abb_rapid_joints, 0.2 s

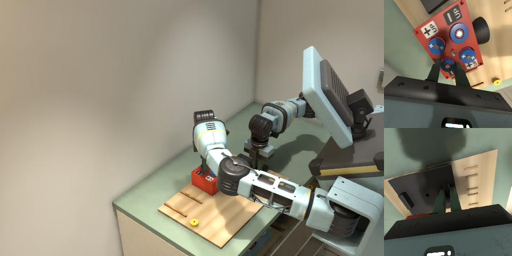R joints 114 21 -84 101 87 -95 -3, 472 -45 925, 1 0 -100, -99 12 -1, 11. L joints 126 14 -91 60 -84 94 -93, 626 106 980, -1 0 -100, -65 76 1, 32. Torso joints 390. Base. Camera -110 1240 2031, 48 -69 -54, -83 -56 -3
T_ROB_R: MoveAbsJ [114.5,20.7,-83.6,101.2,87.1,-95.5,-2.7], vmax, fine, tool0;
T_ROB_R: g_MoveTo 11.1;
T_ROB_L: MoveAbsJ [125.5,14.3,-91.2,60.2,-83.6,94.5,-93.5], vmax, fine, tool0;
T_ROB_L: g_MoveTo 31.7;
Set_torso [390.3];
Set_base [0.0,0.0,0.0];

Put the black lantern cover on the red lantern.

T_ROB_R: MoveAbsJ [114.5,20.7,-83.6,101.1,87.0,-95.5,-2.9], vmax, fine, tool0;
T_ROB_R: g_MoveTo 0.0;
T_ROB_L: MoveAbsJ [125.3,14.2,-91.3,60.0,-83.7,94.2,-93.6], vmax, fine, tool0;
T_ROB_L: g_MoveTo 42.7;
Set_base [0.0,0.1,0.0];
